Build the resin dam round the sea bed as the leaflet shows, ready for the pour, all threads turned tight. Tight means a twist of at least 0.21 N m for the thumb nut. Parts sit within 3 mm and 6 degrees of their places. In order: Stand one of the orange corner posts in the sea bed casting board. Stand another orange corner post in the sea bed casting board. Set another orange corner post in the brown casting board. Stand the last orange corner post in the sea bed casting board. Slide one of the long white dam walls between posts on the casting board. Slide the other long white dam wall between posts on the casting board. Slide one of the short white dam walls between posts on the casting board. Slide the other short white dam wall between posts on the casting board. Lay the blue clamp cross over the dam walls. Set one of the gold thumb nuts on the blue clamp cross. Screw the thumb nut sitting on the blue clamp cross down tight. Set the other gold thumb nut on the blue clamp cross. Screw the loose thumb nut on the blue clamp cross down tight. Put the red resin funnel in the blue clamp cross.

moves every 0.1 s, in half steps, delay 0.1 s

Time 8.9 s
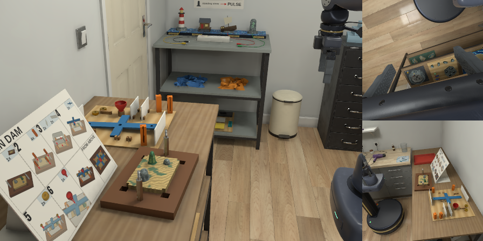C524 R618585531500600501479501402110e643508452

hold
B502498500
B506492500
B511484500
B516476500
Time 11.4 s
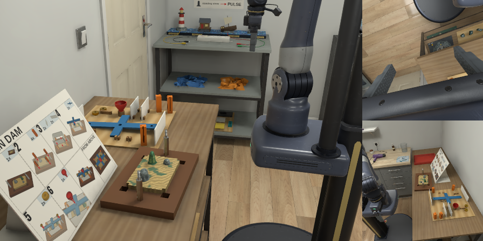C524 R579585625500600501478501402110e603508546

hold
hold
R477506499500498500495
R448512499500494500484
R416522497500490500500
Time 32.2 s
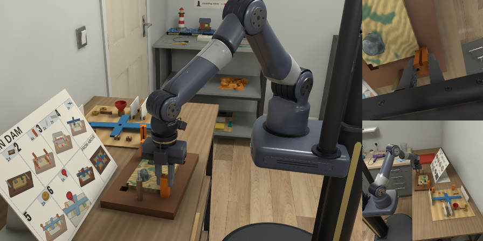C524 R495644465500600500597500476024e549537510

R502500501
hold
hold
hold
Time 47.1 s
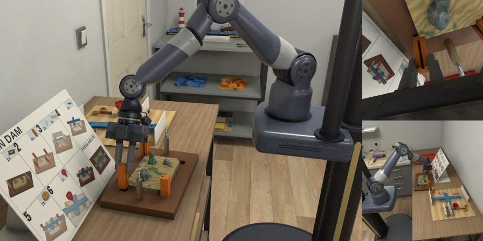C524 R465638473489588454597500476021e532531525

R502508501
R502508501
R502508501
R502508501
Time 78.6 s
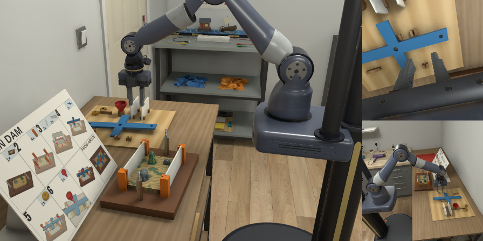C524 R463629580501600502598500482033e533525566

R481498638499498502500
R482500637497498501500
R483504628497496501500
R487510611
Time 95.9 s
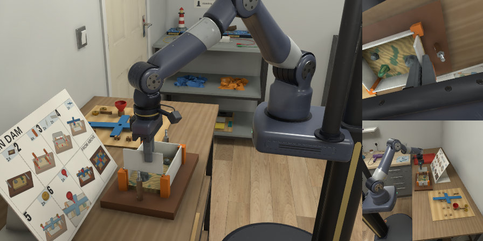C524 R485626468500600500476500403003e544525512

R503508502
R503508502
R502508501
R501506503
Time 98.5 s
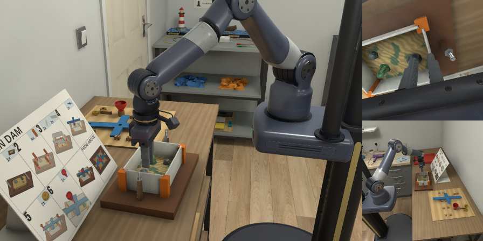C524 R481629477500600501476501403020e542525516

R454498621505498496500
R454498621504498498506
R455498619504498498500
R454498621504498498505
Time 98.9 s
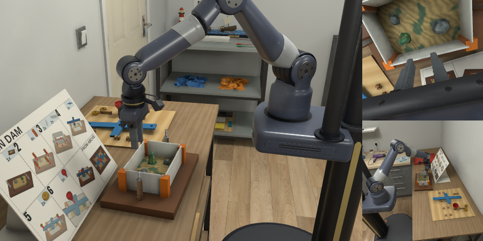C524 R471629503502600503478504403031e536525528

R453500622505498496500
R454498621504498498506
R454498621504498498500
R455498619506498499505
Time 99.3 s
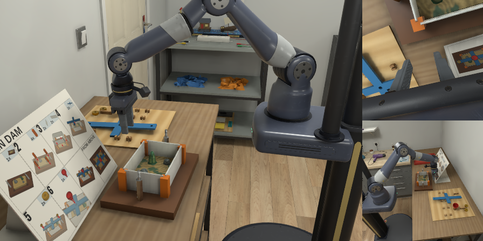C524 R460629529504600506479507402042e530529540

R454500621507498497500
R454498621504498498506
R454498621504498498500
R454498621504498498505
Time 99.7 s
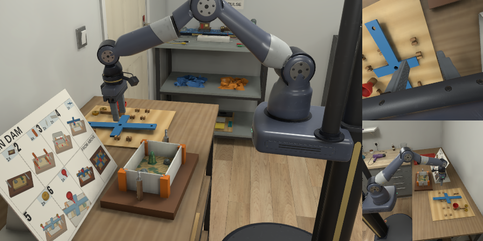C524 R449629555507599509481510402053e523537552

R454504618504498498500
R456514610504498498500
R468540585
R480562556503498499500
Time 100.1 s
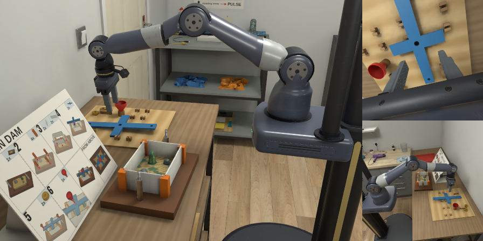C524 R440633578509599511482513402058e516552562

R491558525
R498540506502500501503
R502518501
R503506499
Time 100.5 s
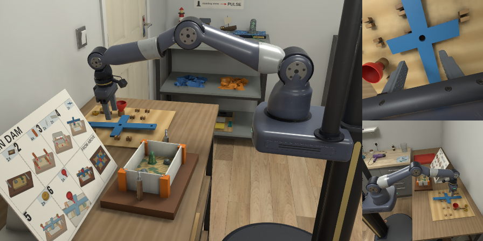C524 R438643581509599513483514402061e514559564

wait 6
R503498499
hold
hold
hold
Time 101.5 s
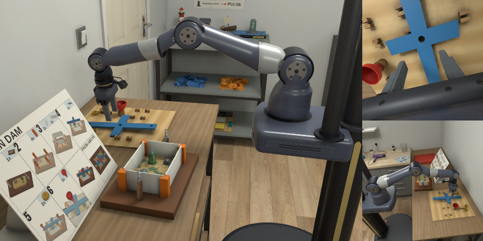C524 R438643581509599513483514402061e514559564

R502510501499500502492
R503526499501500503487
R503538499
R503540499
R502534501
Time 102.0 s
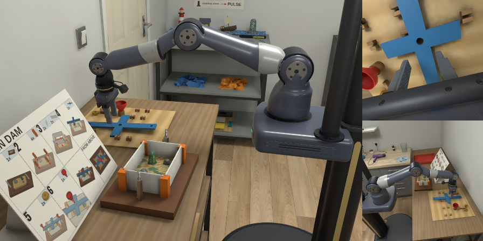C524 R438649580508599513483514402048e513562564

R502526501
R502514501
hold
hold
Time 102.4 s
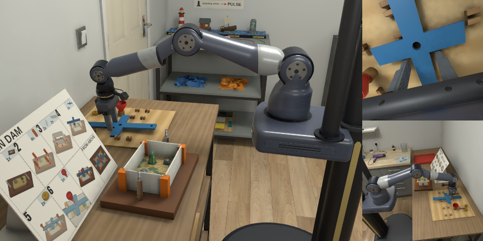C524 R438654581508599513483514402048e512565564

R502496501499500502460
R502498501499500502460
R502498501500500500460
R503498499500500500464
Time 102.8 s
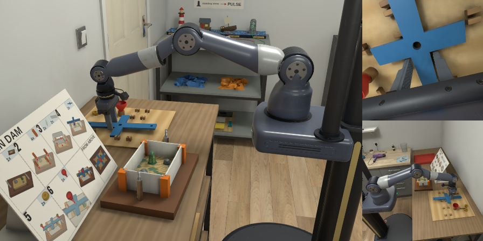C524 R438654581507599513483514402036e513564564

R503498499
hold
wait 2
R502478501
R502454501
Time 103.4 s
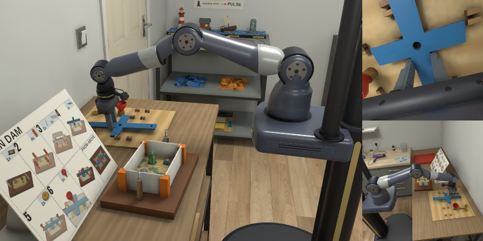C524 R438654581507599513483514402031e513563564

R503424499
R506404494498498499500
R512396479498492499500
R521398461497482498500
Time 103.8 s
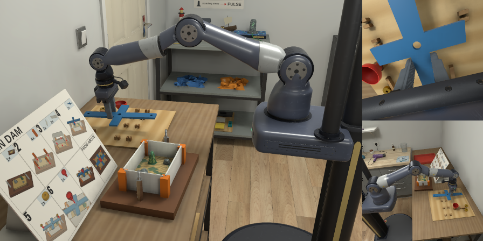C524 R439637580507599512484513402031e516551563

R534418434495470497500
R544440407493458496500
R555468388492450497500
R560486379492446497500
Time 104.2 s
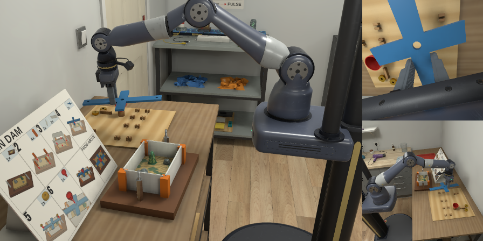C524 R446622563506599510510510401031e525534554

R563496374492444497500
R561498375492444497500
R561498375491444499500
R560496376491444499500
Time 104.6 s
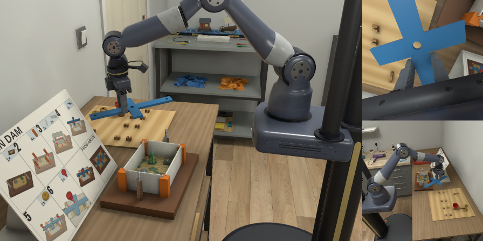C524 R459621536504600507550504413031e534523542

R561496375493444500500
R561498375493444500500
R561498375493444500500
R560498376493444500500
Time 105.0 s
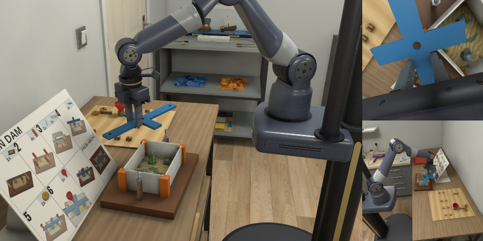C524 R472621508501600503581501442031e541519530

R556502386494448501500
R549508400494456501500
R531520439496472502500
R512528479497490501500
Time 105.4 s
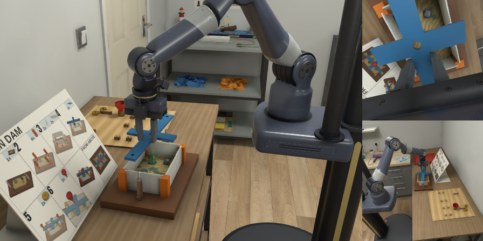C524 R484623485500600500597500474031e546519521

R503520499
hold
hold
hold
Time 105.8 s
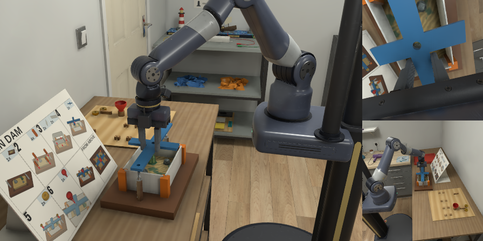C524 R484626484500600499597500476031e545520520

R501498503
hold
R499498504
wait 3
R503500502
R503506502502498501500
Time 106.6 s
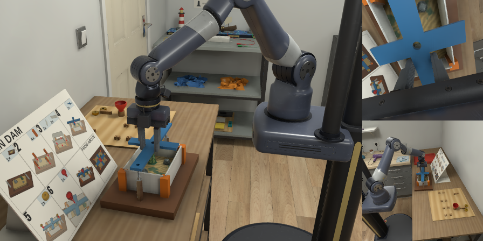C524 R484627484500600499597500476031e545520520

R502508501
R502508501
R502508501
R502510501
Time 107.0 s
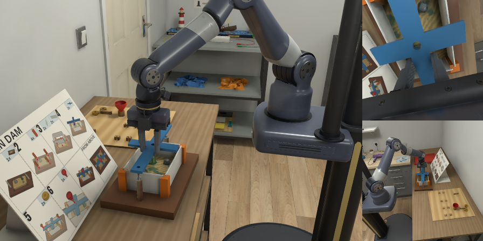C524 R484629484500600500597500477031e544521520

R502510501
R502508501
R503508502
R502508504
